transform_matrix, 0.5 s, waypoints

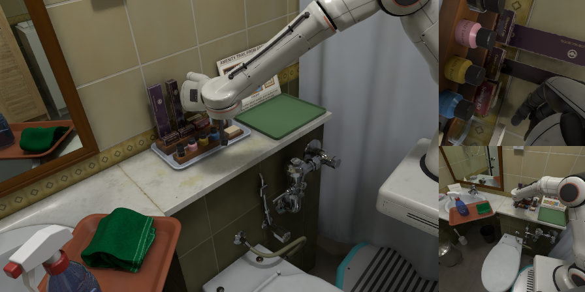R 703 225 106, 35 -84 -41, 92 39 -1, 55, tips 21 14 177, 21 119 178, 9 62 105, -14 57 93, -31 56 84. Base. Camera -34 878 577, 63 -55 -55, -71 -69 -12
matrix: -0.170 0.922 0.349 0.703 0.369 0.388 -0.845 0.225 -0.914 -0.015 -0.406 0.106; gripper: 0.055; thumb: 0.021 0.014 0.177; index: 0.021 0.119 0.178; middle: 0.009 0.062 0.105; ring: -0.014 0.057 0.093; little: -0.031 0.056 0.084
base: 0.000 0.000 0.000

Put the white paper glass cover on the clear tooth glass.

matrix: -0.173 0.922 0.346 0.626 0.374 0.386 -0.843 0.186 -0.911 -0.017 -0.411 0.145; gripper: 0.056; thumb: 0.022 0.013 0.177; little: -0.030 0.056 0.084
